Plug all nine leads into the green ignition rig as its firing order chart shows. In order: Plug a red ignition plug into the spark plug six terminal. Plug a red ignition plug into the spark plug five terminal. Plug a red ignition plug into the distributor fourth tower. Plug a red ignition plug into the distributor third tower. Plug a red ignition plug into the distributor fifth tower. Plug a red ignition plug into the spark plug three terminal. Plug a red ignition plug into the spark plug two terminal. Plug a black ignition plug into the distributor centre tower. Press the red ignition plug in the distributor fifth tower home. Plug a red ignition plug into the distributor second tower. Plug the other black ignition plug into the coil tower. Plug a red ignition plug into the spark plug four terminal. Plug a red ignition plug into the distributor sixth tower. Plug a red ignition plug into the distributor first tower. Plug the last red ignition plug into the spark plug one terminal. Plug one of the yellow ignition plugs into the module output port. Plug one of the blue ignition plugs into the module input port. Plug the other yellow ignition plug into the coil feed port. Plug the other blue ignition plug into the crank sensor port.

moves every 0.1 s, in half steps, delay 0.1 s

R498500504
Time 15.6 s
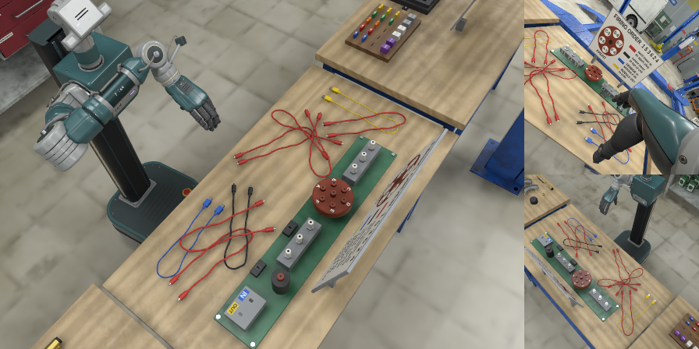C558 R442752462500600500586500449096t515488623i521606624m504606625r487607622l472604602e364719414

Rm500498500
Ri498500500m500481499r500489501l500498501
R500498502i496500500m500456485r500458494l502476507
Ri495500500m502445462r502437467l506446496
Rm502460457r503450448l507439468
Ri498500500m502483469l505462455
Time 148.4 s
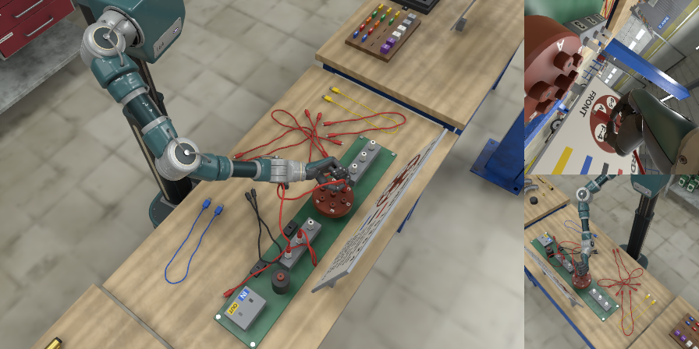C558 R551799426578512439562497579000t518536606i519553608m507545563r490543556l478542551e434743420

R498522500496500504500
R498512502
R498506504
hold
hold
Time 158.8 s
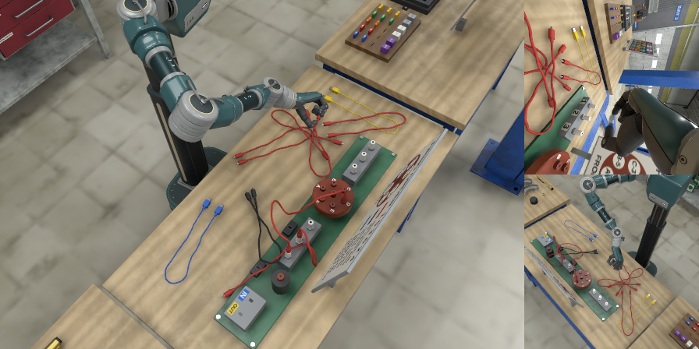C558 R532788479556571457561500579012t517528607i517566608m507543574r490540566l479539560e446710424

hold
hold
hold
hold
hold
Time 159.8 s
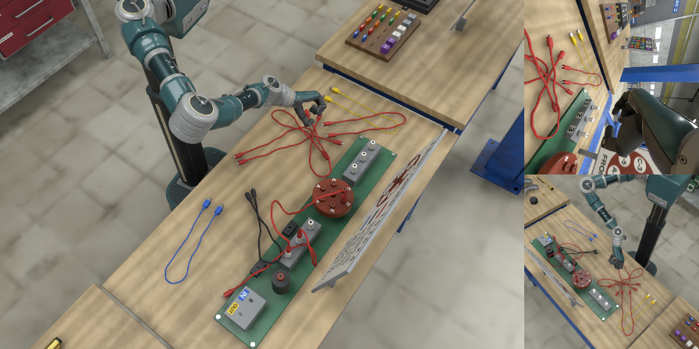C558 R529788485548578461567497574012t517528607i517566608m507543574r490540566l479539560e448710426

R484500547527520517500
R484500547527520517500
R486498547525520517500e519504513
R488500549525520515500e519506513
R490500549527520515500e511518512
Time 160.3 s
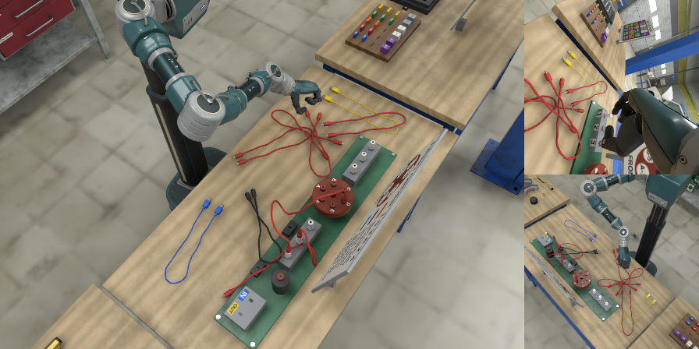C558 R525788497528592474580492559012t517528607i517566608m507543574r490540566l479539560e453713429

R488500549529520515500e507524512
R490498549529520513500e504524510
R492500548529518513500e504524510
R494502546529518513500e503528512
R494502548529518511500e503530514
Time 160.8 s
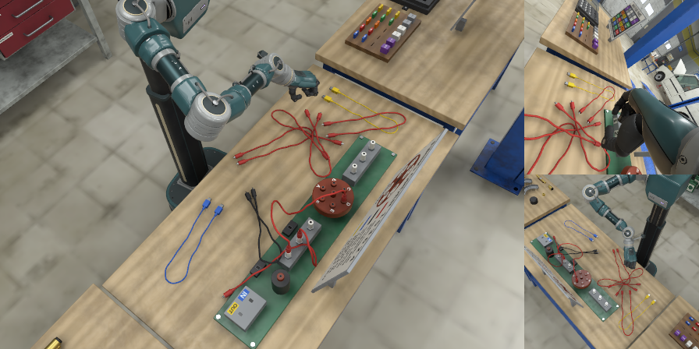C558 R522789510513599497591490541012t517528607i517566608m507543574r490540566l479539560e454720432

R494508550529520511500
R496532550527518511500
R500558548524516509500
R502582540520514505500
R501596530514510503500e486570535
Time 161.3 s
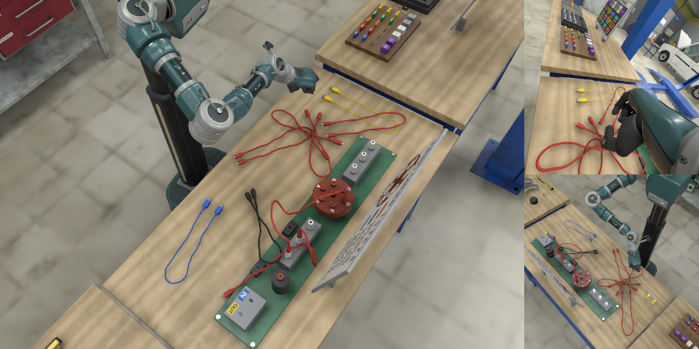C558 R521798524504598520597491523012t517528607i517566608m507543574r490540566l479539560e453735439

R501604520508506504500e490560537
R503604514e490556539
R500594508e490548535
R500578504500500500500
R500558502
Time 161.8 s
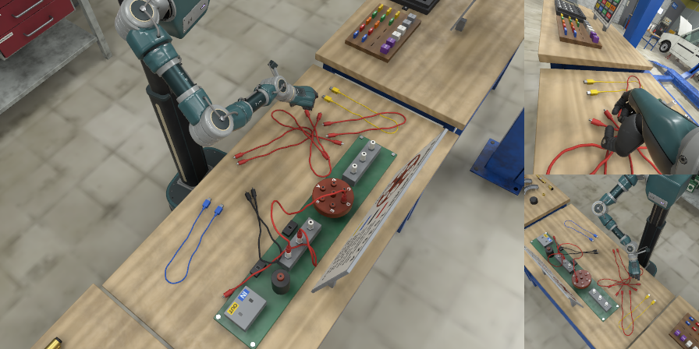C558 R522824528503597525598493518012t517528607i517566608m507543574r490540566l479539560e451749449

R500540502
R500526502500500500500
R500514502
R500508502
hold
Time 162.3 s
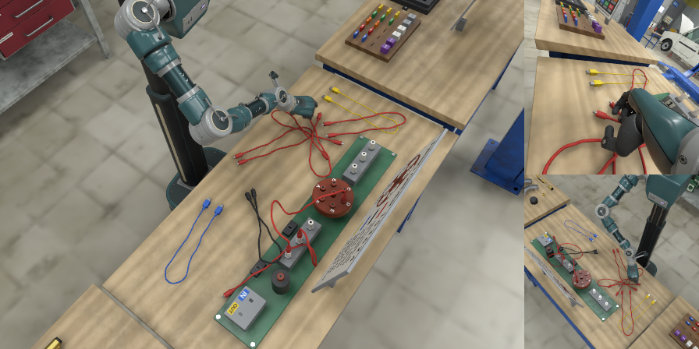C558 R522833528502597526598493518012t517528607i517566608m507543574r490540566l479539560e450752452

hold
hold
hold
R520518505510500502500
R538536508520500503500
R530540507514500503500
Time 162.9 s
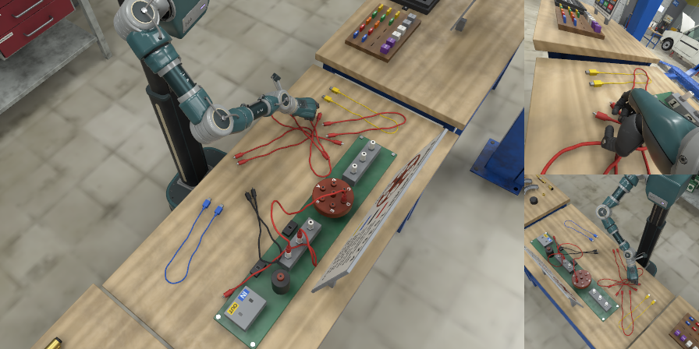C558 R526837529501594533598493518012t517528607i517566608m507543574r490540566l479539560e452753455

R510534504
R498526502
R496518500
R498510502
R500506502
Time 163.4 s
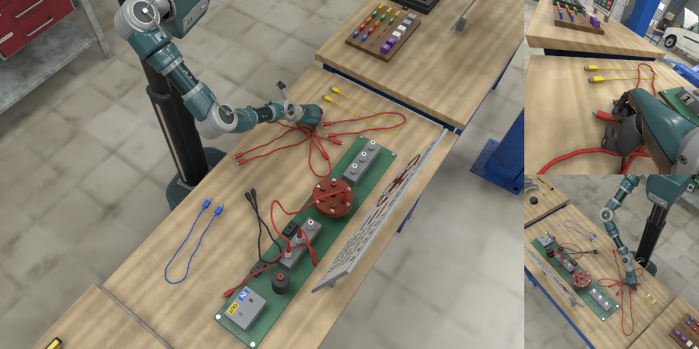C558 R527843529500594535598493518012t517528607i517566608m507543574r490540566l479539560e453755459

R500502502
hold
hold
hold
hold
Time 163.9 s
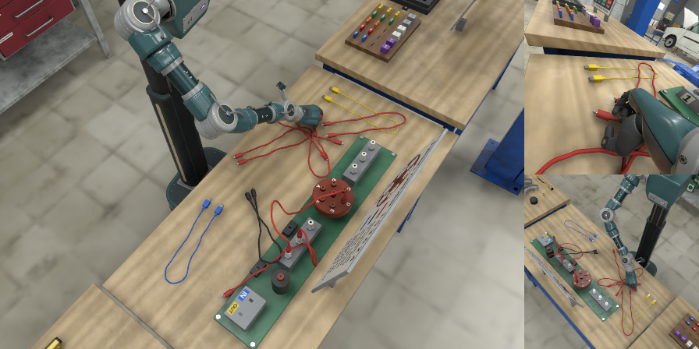C558 R527843529500594535598493518012t517528607i517566608m507543574r490540566l479539560e453755459

hold
R498500502
Rl501501500
hold
hold
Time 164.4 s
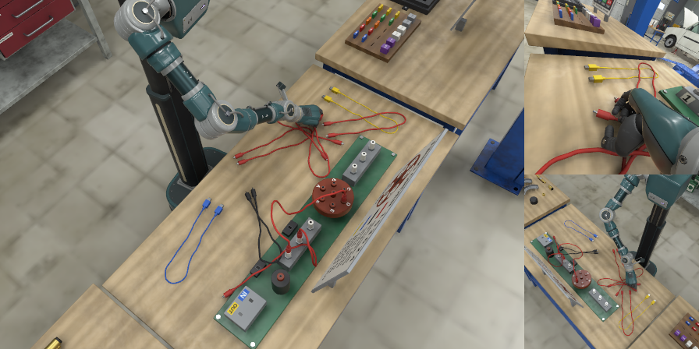C558 R527843529500594535598493518012t517528607i517566608m507543574r490540566l479539560e453755459

hold
Rt500500499
R498502502t500505500i501495500
Rl500499500
R500502502i501495500
Ri500495500
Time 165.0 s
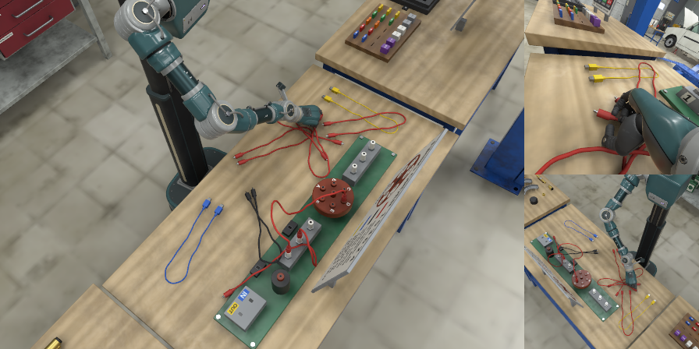C558 R527844529500594535598493518006t517532607i518562608m507543574r490540566l479539560e453756459

Rt500501500i500495500
Rt500502500i500495500
Rt500503500i501495500
Rt500500499i500499500
Rt501506496i502493496m500500499r500500498l500501499
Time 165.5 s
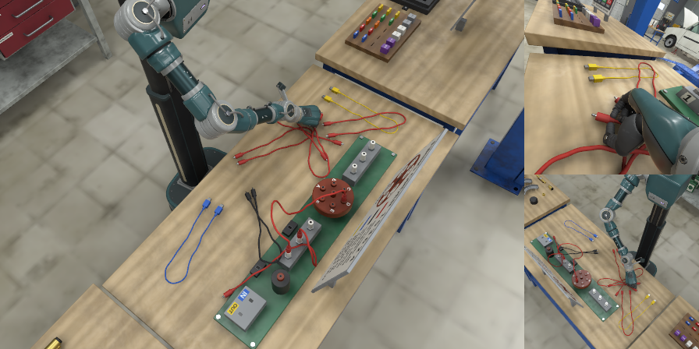C558 R527844529500594535598493518001t517534607i519556609m507543574r490540566l479539560e453756459

Rt502514492i503487491m500500497r500500497l500500498
Rt502516491i503485490r500500497l500500497
Rt501511494i501490495m500500497r500500497l501500497
Rt501507497i501493497m500500497r500500497
Rt501508497m500500497r500500497l501501498
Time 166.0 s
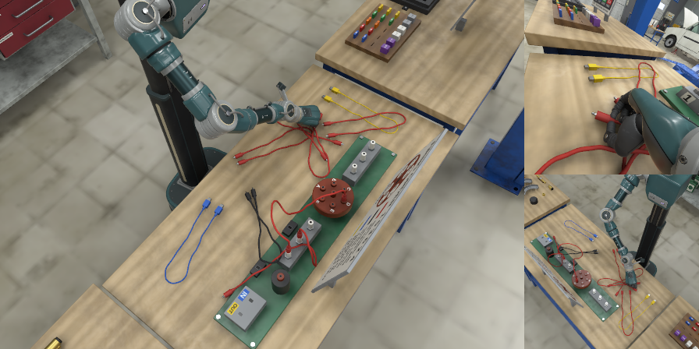C558 R527844529500594535598493518000t517536606i523553607m507543571r490540562l479539556e453756459

Rt501508496m500500497r500500497l500500498
Ri501492496m500500497l500500498
Rt502509496m500500497r500501497l500500498
hold
Rm500500497l500501498
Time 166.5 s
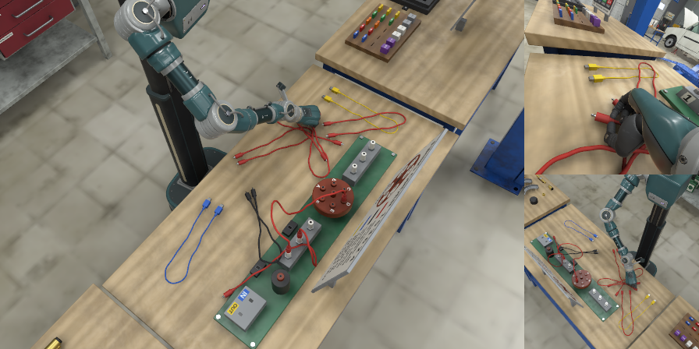C558 R527844529500594535598493518000t517535606i519554607m507543566r491540558l479540553e453756459

hold
Rm500501498r499501499
hold
Rm500502499l500501499
Rr500501499
hold
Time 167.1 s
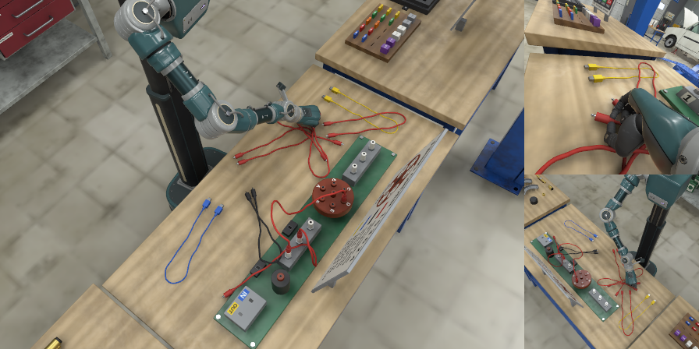C558 R527844529500594535598493518000t517535606i519554608m507545562r490542557l478541551e453756459

R498492502
R498482502
R500466502
R500450502500500498500
R500428500e506464462
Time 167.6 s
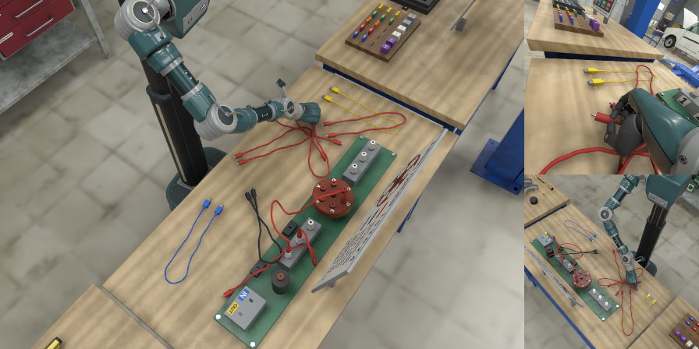C558 R527837529501594535598493518000t517535606i519554608m507545562r490542556l478542551e452753455

R502406498498498496500e512450453
R504394494494496494500t502510495i502491495r500501500e514442451
R503394488490496492500t502512494i502489494e514438455
R505394484486494491500t502514493i502488493e514434459
R507396478483494489500t502516491i501486491e514430461
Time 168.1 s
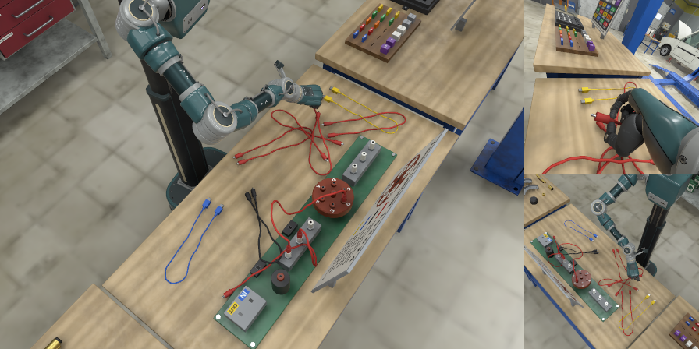C558 R528813526505595529597488520000t517535606i521553608m507545562r490543556l478542551e454742445

R509398472479494489500t503517490i502485490
R508402468477494487500t503519489i503483489
R510410465475492485500
R512420459471492485500e507430476
R512432455469492483500t503517490i503485490e505434480
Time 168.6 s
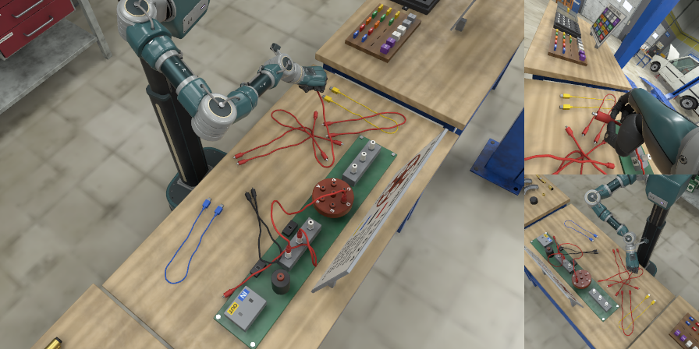C558 R532785514518598507593481531000t517536606i519553608m507545562r490543556l478542551e457720435

R514448451469492483500t502515492i502487492r500501499e497444480
R514460447469494483500t502514492i502488492e491460482
R514472447469494481500t502509495i502492495e489468484
R513484445467494482500e487480487
R515490445467494482500
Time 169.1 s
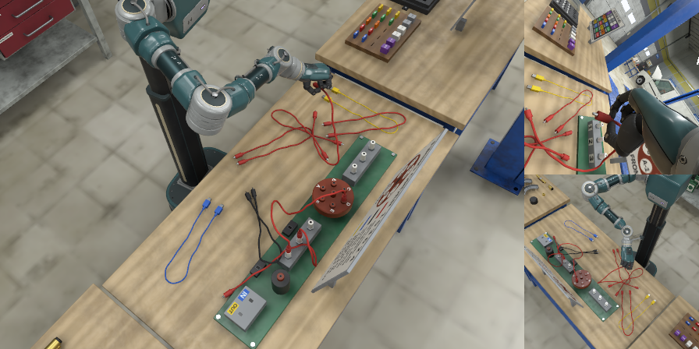C558 R536775498535592481587476543000t517536606i524553608m507545562r490544555l478542551e455709430

R513498443469494481500i497492496
R513498441469494479500
R513500441467494480500
R515500443467496480500e483500489
R515500443469494481500e481502489
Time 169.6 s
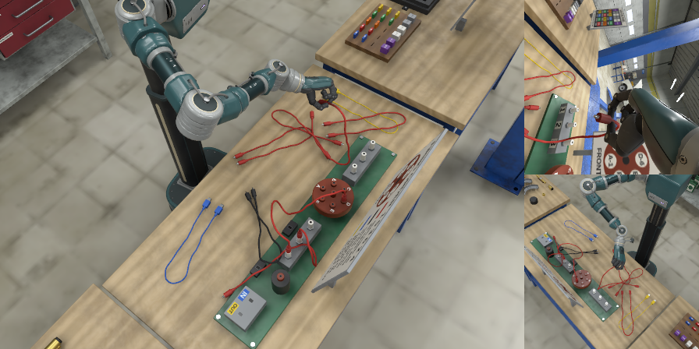C558 R541774481552575458580475554000t517536606i524553608m507545562r490544555l478542551e450710427

R515498441469494481500e475508487
R513500439469494479500e475512489
R513500439469494479500
R513500439469494479500
R515500437467492480500
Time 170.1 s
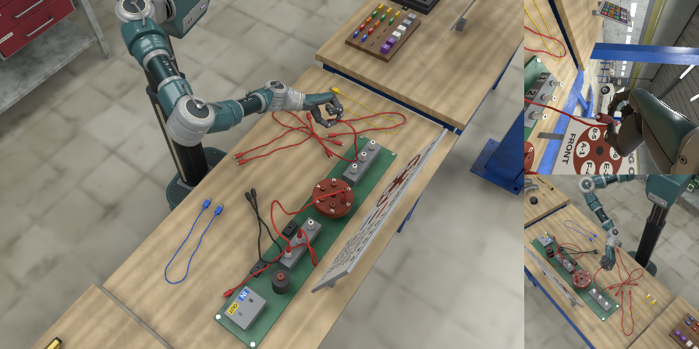C558 R546773463566550444572478566000t516536606i524553608m507545562r490544555l478542551e443713424

R517502435467492482500
R515508431469492481500e482516495
R515522431469492483500i497492495
R515546433469492485500
R513566441471492489500
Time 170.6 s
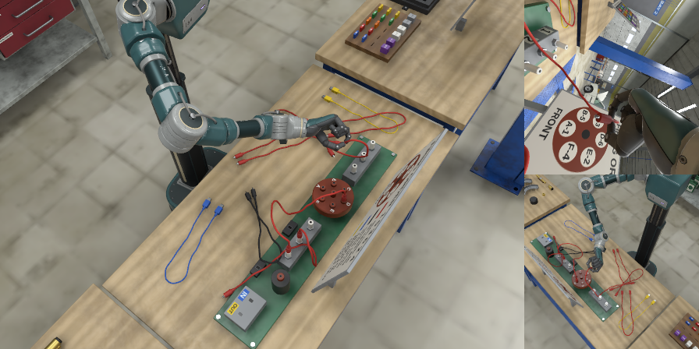C558 R551777444576520438564488576000t516536606i520553608m507545562r490544555l478542551e439719424

R510584451476494495500t503511495i501490494e521546527
R508588468482496501500t503510495i501491495
R505580484490498504500t503511495
R500568494494500504500t503513493i502489493
R498550498t503512494i502490494
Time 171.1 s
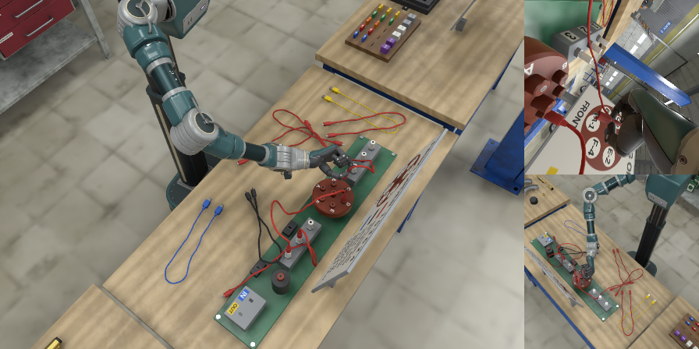C558 R553799435578512439562499579000t516536606i519553608m507545562r490544555l478542551e444731431

R498532502498500502500t503510495i502491495
R498518504
R500508502
R500504502i495493496
hold
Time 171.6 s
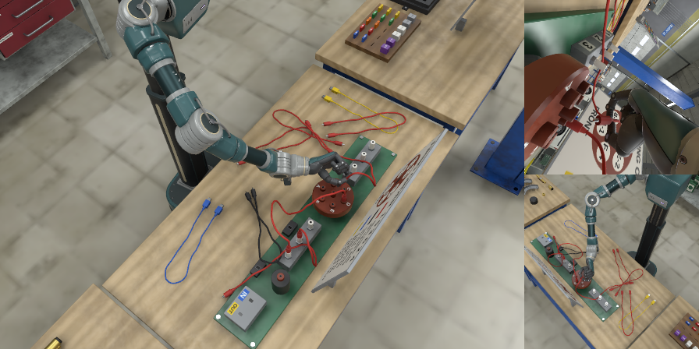C558 R553804435578512439562500579000t516536606i524553608m507545562r490544555l478542551e446735434

hold
hold
hold
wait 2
R498496504
hold
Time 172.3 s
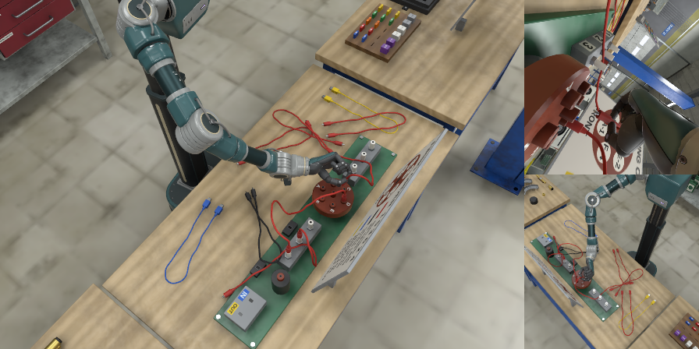C558 R553804435578512439562500579000t516536606i519554608m507545562r490544555l478542551e446735434

hold
hold
R504506502502500492500
R508516504501500484500
R508520506501502482500
R508518504501502484500
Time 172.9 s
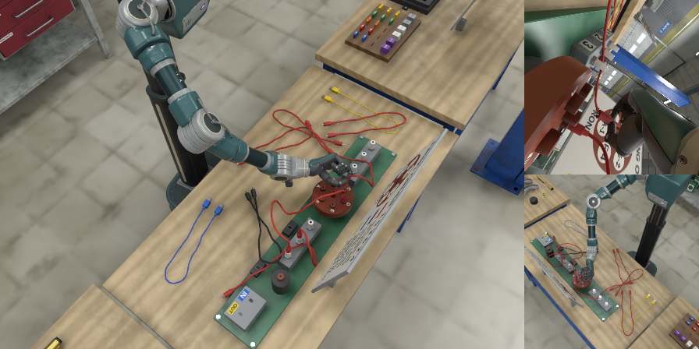C558 R554806435579508439561496579000t516536606i519554608m507545562r490544555l478542551e447738437

R504516504502500490500
R498514504
R496510502
R498508504
R500506504
